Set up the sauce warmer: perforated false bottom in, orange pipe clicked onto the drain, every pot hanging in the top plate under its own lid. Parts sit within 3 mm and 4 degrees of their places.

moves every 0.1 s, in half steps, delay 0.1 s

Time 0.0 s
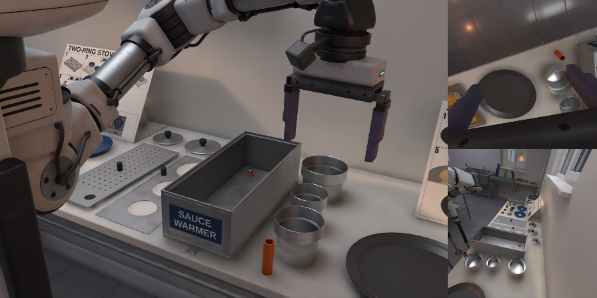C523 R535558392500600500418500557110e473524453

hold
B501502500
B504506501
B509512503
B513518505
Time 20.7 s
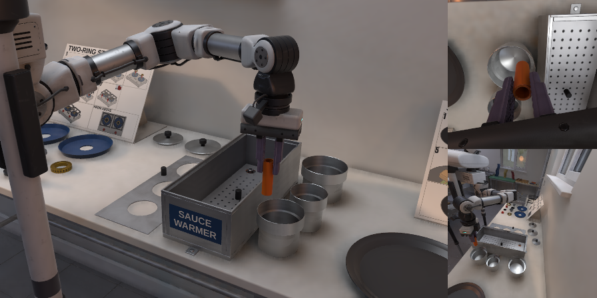C523 R521595449501600499404501527020e463545516

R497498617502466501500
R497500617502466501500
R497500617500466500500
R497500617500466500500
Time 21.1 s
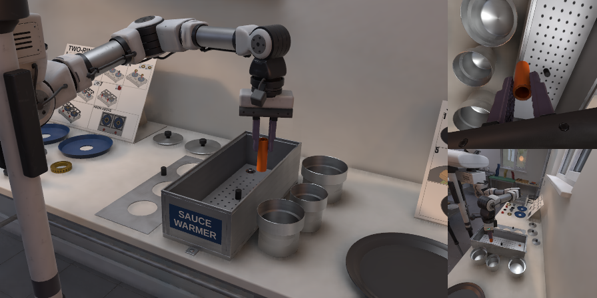C523 R520594473500600500400500503020e451544528

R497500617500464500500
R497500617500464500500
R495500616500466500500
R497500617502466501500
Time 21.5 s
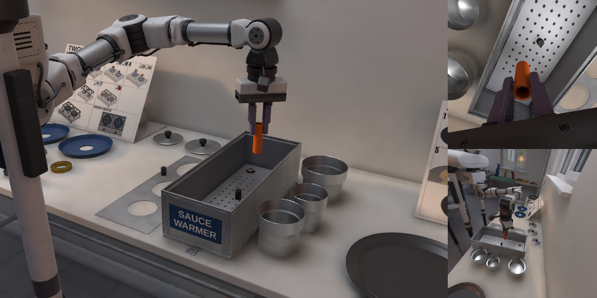C523 R519594497501600499403500477020e439545536

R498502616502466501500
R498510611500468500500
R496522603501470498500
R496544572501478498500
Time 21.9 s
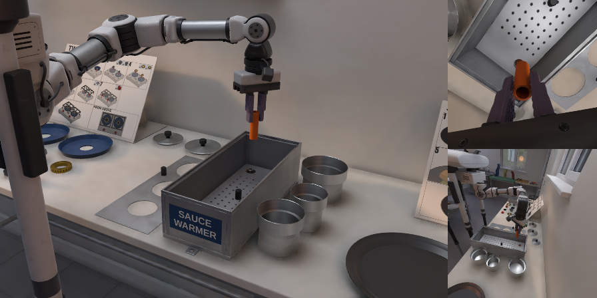C523 R518595520500600499411500455020e431546540

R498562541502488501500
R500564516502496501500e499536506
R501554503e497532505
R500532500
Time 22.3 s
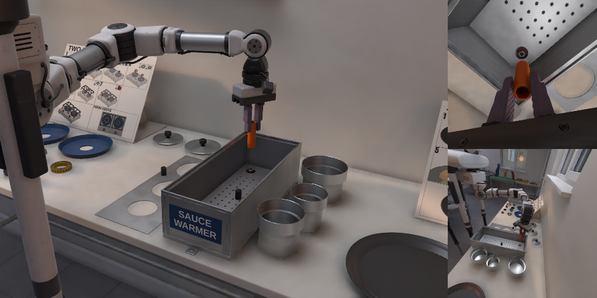C523 R518607528500600500415500448020e428551543

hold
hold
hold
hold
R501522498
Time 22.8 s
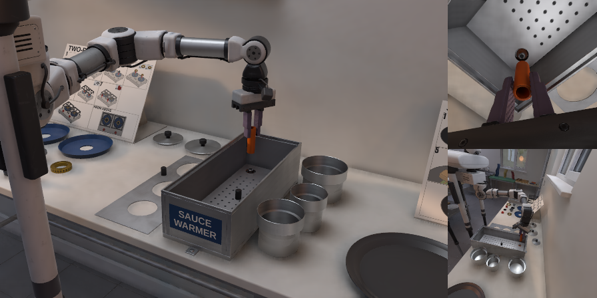C523 R518610528500600500415500448020e428554543

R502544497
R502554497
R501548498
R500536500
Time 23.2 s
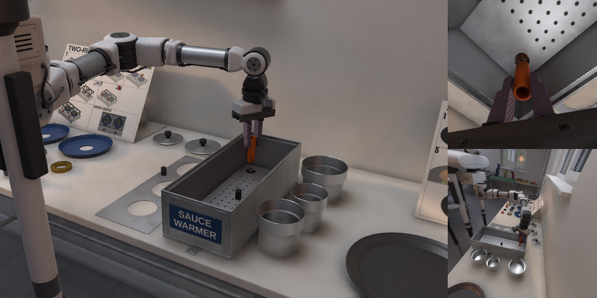C523 R518618528500600500414500448020e429557543

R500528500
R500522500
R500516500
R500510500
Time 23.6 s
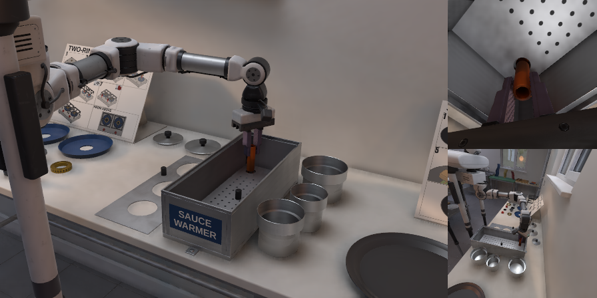C523 R519624528500600500415500448020e429560543

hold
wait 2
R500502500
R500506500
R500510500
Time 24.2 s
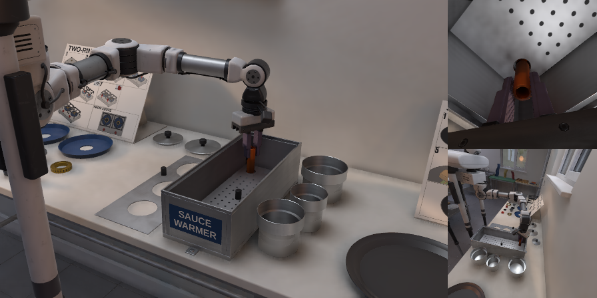C523 R519625528500600500415500448020e429561543

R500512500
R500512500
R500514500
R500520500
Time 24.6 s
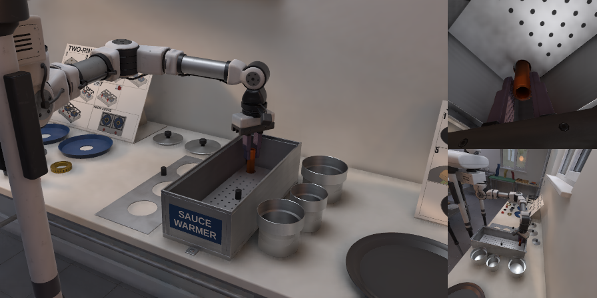C523 R519626528501600500415501448020e429562543

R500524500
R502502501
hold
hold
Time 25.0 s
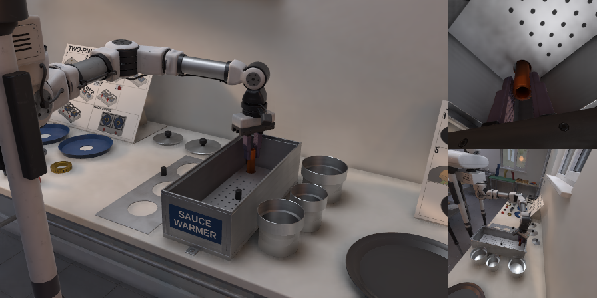C523 R519626528500600500415500448020e429562543

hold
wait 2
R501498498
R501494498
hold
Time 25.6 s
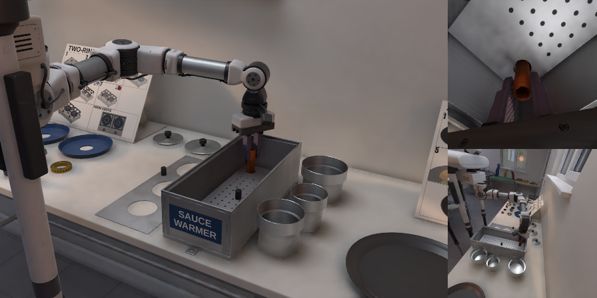C523 R519626528500600500415500448020e429562543

hold
R501496498
R501498498500500500510
hold
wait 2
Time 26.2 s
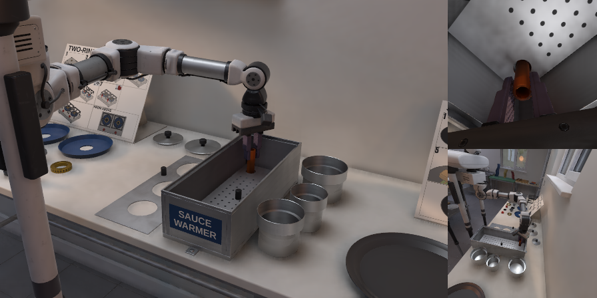C523 R519626528500600500415500448020e429562543

hold
hold
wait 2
R500474500
R497444501500502500500
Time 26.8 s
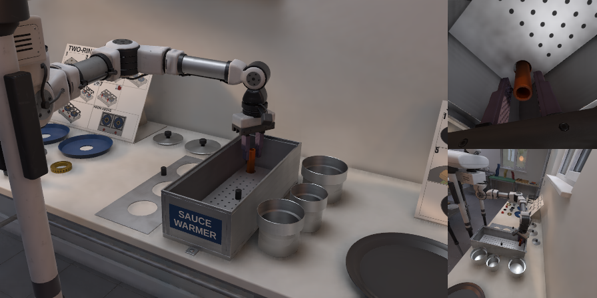C523 R519626528500600500415500448030e429561543

R488414500500510500500
R474406501500524500504
R447430503500548500500
R422464502499572502508
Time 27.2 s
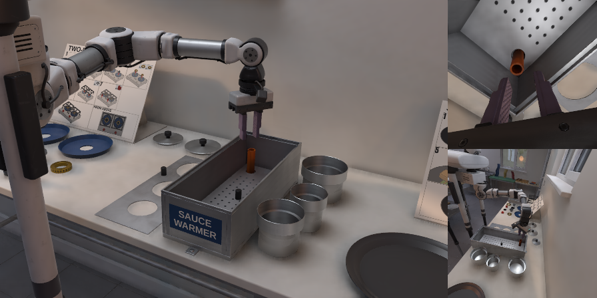C523 R515609528501600500409501459030e427554544

R407490502499584502500
R407500502499588502511
R406510501499588502500
R406516501499588502500
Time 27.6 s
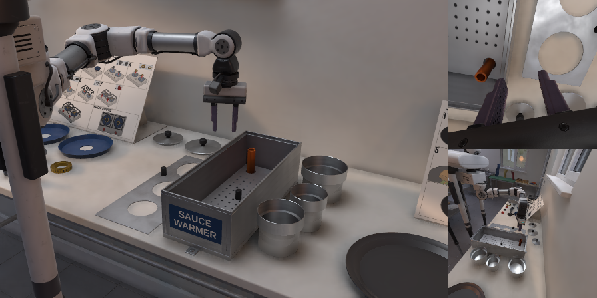C523 R497606528500600500401500517041e410553548

R405528503499588502500
R407538502499588502500
R407546502499586502500
R407550502499586502500e408542494
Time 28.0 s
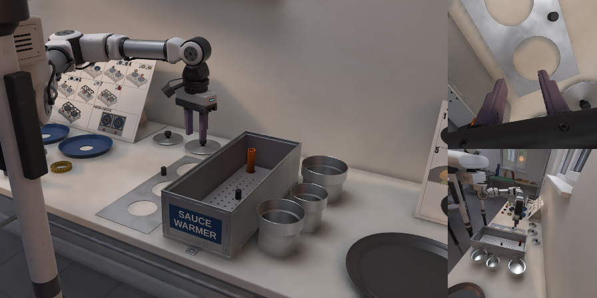C523 R477613529500600500430500571041e391558550

R409550503499584502500e409542487
R416548500500580500500
R436546501500560500500
R461538500500538500500
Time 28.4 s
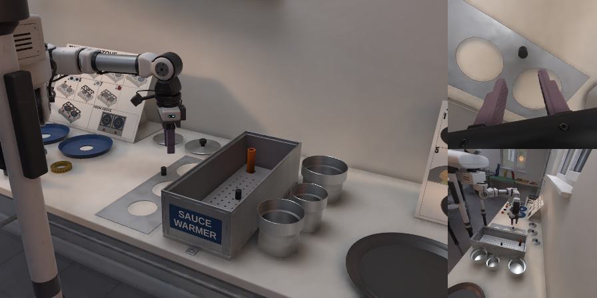C523 R459623529500600500480500598041e372566547

R483524501
hold
R500500500499500502500
hold
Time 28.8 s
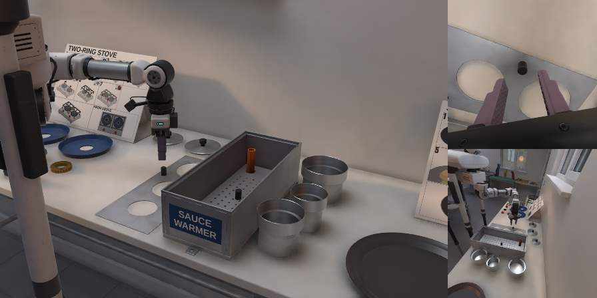C523 R456627529500600500491500600041e366568545

hold
R502520501
R503542499501500498500
R501554498
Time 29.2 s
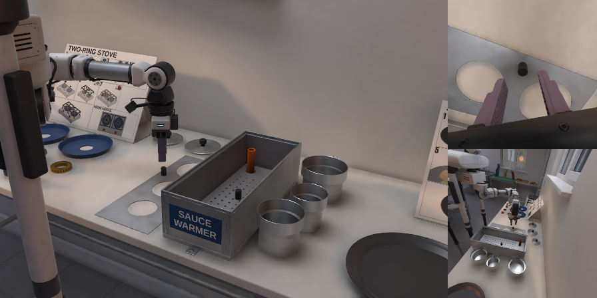C523 R456629529500600500491500600041e367569545

R501554498501500498484
R500546500
R500536500500500500500
R500518500
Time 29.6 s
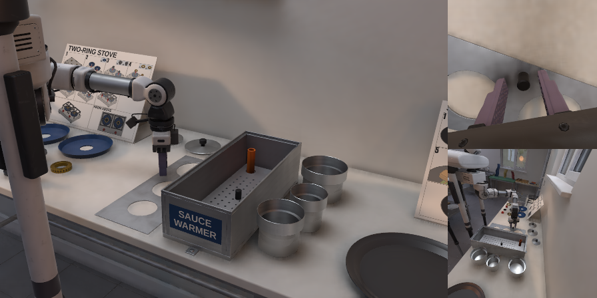C523 R456640529501600500491500600033e367574545

R500506500
hold
R500500500500500500475
hold
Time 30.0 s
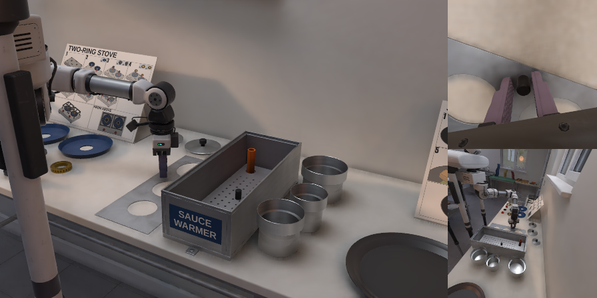C523 R456641529500600500491500600018e367575545

hold
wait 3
R500474500e500494500
R500442500e502478501
R500410500e499460502
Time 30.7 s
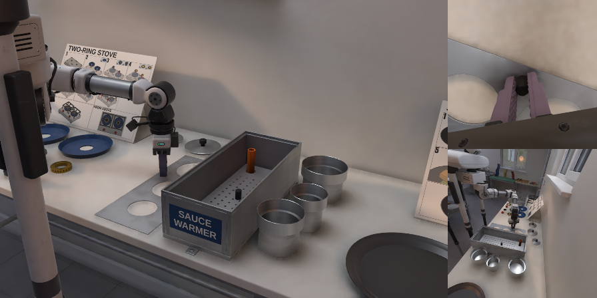C523 R456640529500600500491500600015e367574545

R500390500
R500380500
R504382498498496499500
R513398487498480499500
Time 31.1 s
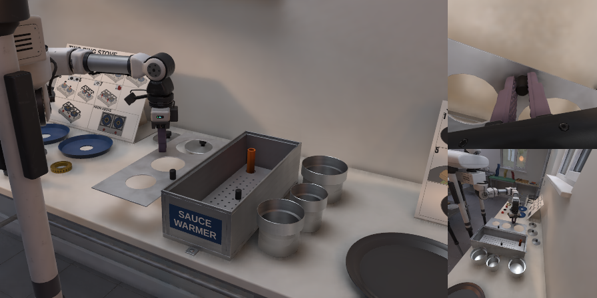C523 R456619529500600500492500600015e367564545

R524416475500462500500
R533450464500446500500
R539480458498438499500
R542498458497434498500
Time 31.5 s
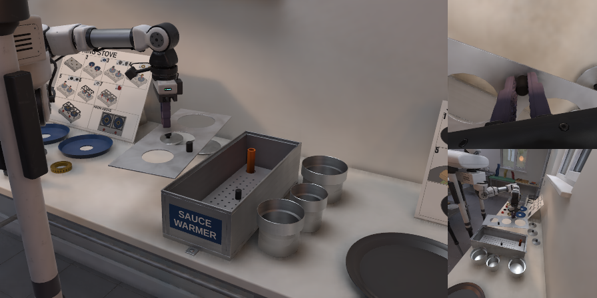C523 R460602525500600501468499595015e373553546

R542498458497434498500
R540498457497434498500
R540498457498432499500
R542498458499432497500
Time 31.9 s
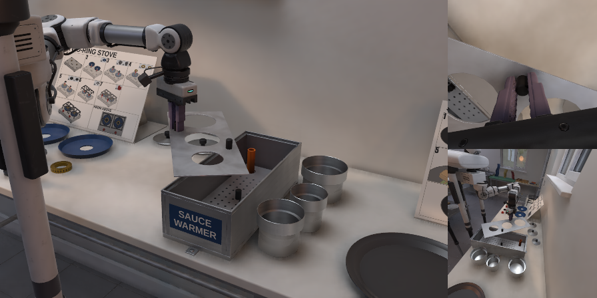C523 R469602516499600500428499569015e384547547

R543496456499434497500
R542498458499434497500
R542498458499434497500
R542496458499434497500
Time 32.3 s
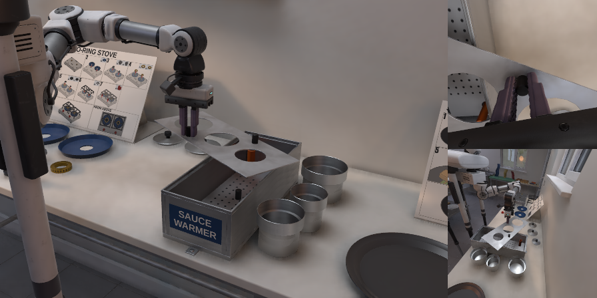C523 R477602507499600500404499527015e396541547

R540496457499434497500
R540496457500432496500e549482488
R542498458500432496500e555508494
R542498458499434497500e556510492
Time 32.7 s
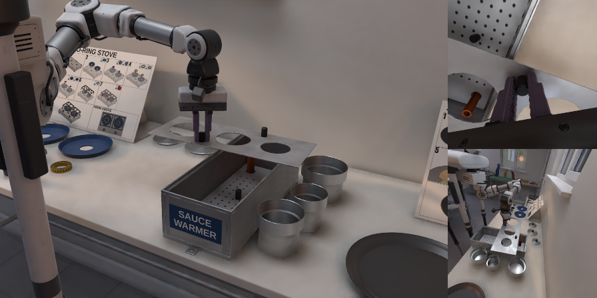C523 R486602498499600500402499478015e408536544

R542498458499434497500e557494483
R542496458502434497500e557500483
R540496457502434497500e558512486
R539498458502434497500e554500481
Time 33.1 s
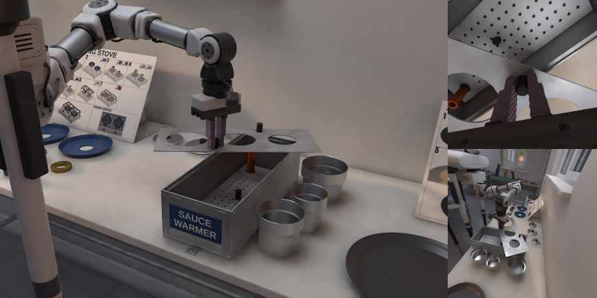C523 R495602490500600499424499435015e420537542

R541498459502434497500e551484474
R542496458501434498500e554484469
R540496457501434498500e557508476
R539498458503436499500e558512474
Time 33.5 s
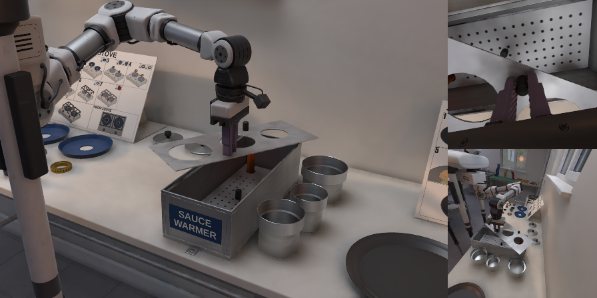C523 R503602481501600499462499407015e431537537

R536502463503440499500e550500472
R528514473503456499500e535496477
R515524483501474498500e523502486
R506520494502488501500e513504494
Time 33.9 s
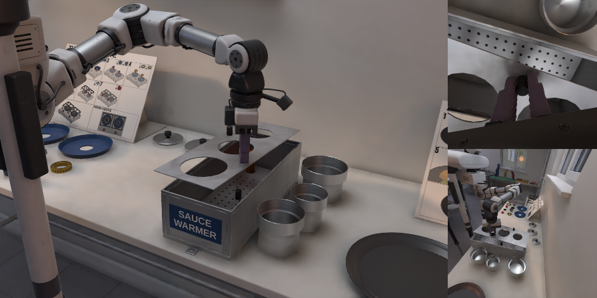C523 R510603473501600499503499400015e441538533

R501506498502496501500e507500497
R500498500e502496497
Re502496497
hold
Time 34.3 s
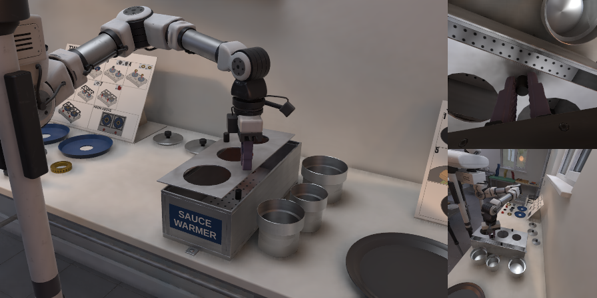C523 R511606472501600499508499400015e442539532

hold
R511500497510498506500
R520502494518498513500
R521504489516498512500
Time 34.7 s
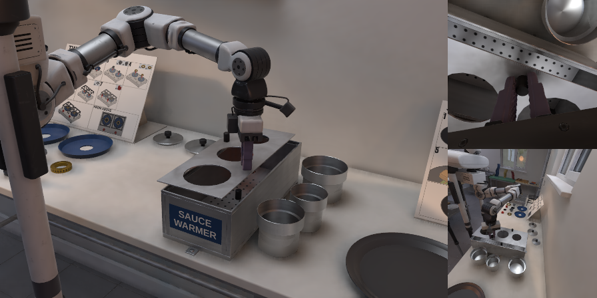C523 R512606472500600501509501400015e444539531

R511506493510498506500
R503508499
R501512503
R500512500
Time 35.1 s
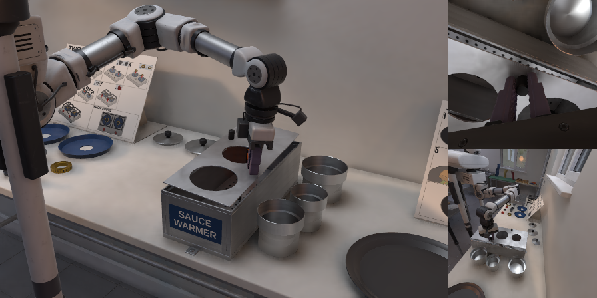C523 R515608471494600508510508401015e451538526

R501508498
R500502496
R501500494
R501500494499500497500
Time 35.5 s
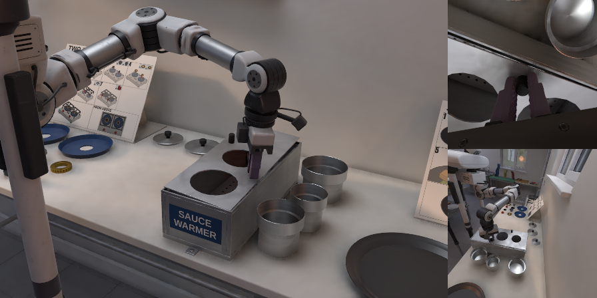C523 R515610470494600507510508401015e451539526

R499500497497500493500
R497500501497500493500
R497500501499500495500
R498502499499500497500
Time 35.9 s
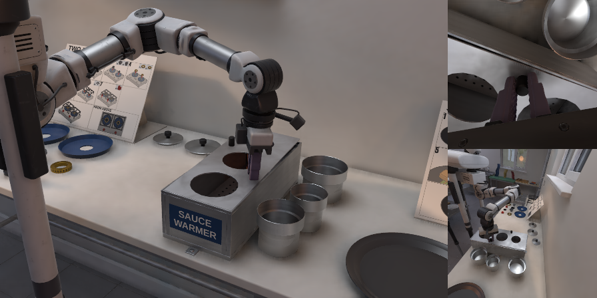C523 R515611470498600505510505401015e450540527

R498504499497500501500
R500504500
R500504500
R499502502502500501500
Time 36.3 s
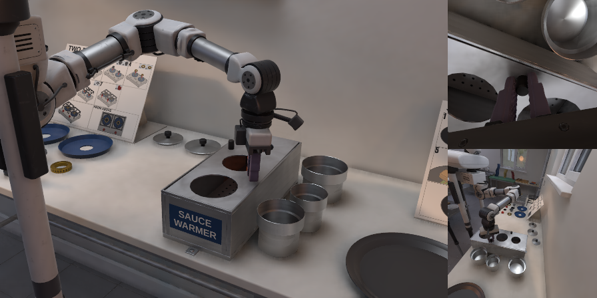C523 R515612470498600502510502401015e449541529

R499502502
hold
hold
hold
R501502503501500498510
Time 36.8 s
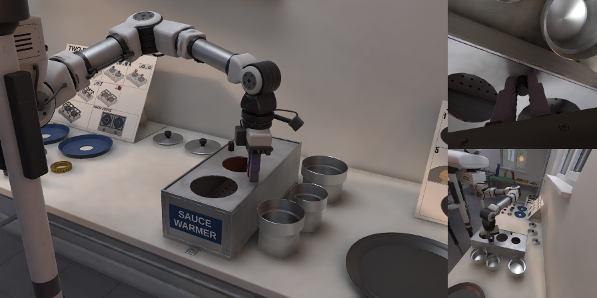C523 R515612470498600501510501400015e449542529

hold
hold
hold
hold
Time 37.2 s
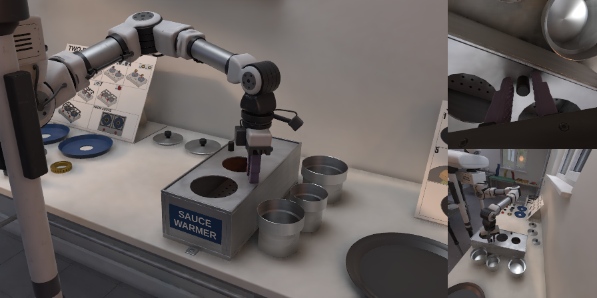C523 R515613470498600500510501400025e448542529

hold
hold
hold
R500478500
R504458500
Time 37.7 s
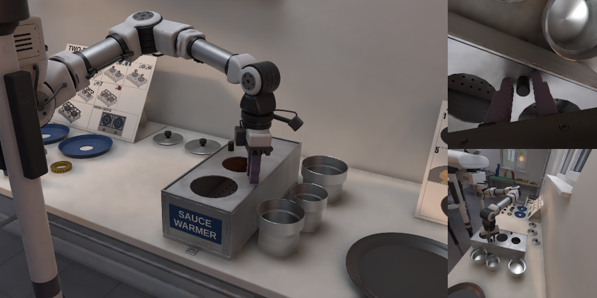C523 R515613470499600501510501400025e448542529

R522444506500502500500
R547450512500504500504
R572470520500504500500
R587498522500504500500
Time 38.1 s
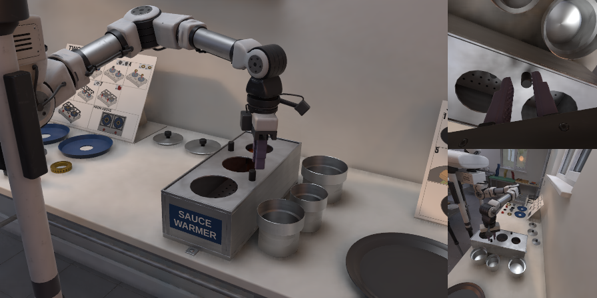C523 R520603472499600501508501400025e449538527

R593514524498506499500
R593522524499506497500
R582534524499506497500
R568544520
